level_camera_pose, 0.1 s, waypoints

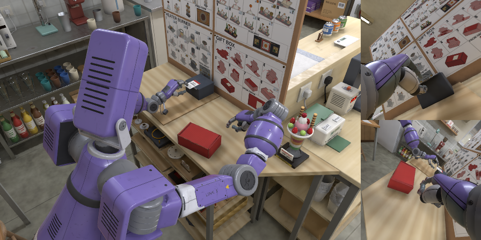R 204 827 847, -6 100 7, -62 -9 78, 0, tips 32 78 94, 29 110 121, 5 40 64, -10 38 58. L -26 865 1248, 68 45 57, -35 89 -29, 12, tips 15 -27 124, 15 -66 125, 6 -44 75, -10 -40 66. Base. Camera 1800, -4 66 75, 100 6 0
R551707462494600507438491578000t500500500i500500500m500500500r500500500 L494716562568545557465589471012t500500500i500500500m500500500r500500500 B500500500

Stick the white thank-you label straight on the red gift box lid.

Rr500500501 L497716565568545558466589471013t500501500i500499500
